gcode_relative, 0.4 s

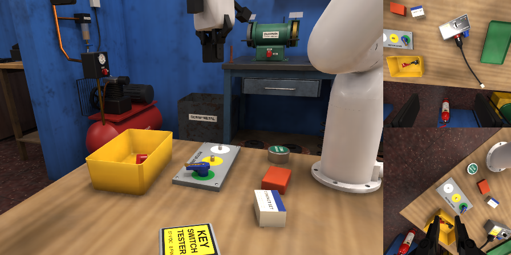R 350 -406 251, -3 7 -100, -72 69 7, 26. L 463 -17 339, 0 0 -100, 0 100 0, 89. Camera 227 232 290, 26 -91 -33, -96 -26 -3

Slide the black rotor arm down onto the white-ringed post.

T1 G91 G1 X23.8 Y18.4 Z-19.5 A4.6 B-5.5 C44.6 S16.6
